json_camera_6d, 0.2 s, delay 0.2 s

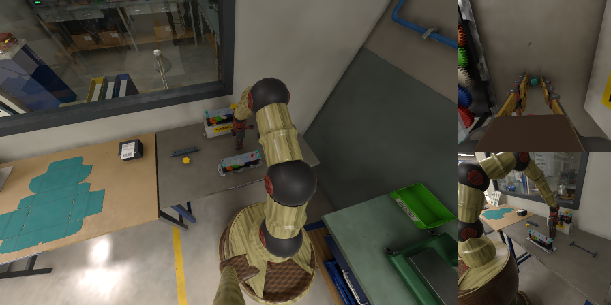R 61 -52 1066, 0 54 84, -28 -81 52, 29. Base. Camera 891, 0 -54 -84
{"arm": {"position": [0.061, -0.052, 1.066], "rotation": [-0.961, 0.234, -0.146, -0.276, -0.806, 0.523], "gripper": 0.029}, "base": [0.000, 0.000, 0.000]}

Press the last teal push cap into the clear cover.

{"arm": {"position": [0.061, -0.052, 1.065], "rotation": [-0.961, 0.234, -0.146, -0.276, -0.807, 0.523], "gripper": 0.000}, "base": [0.000, 0.000, 0.000]}
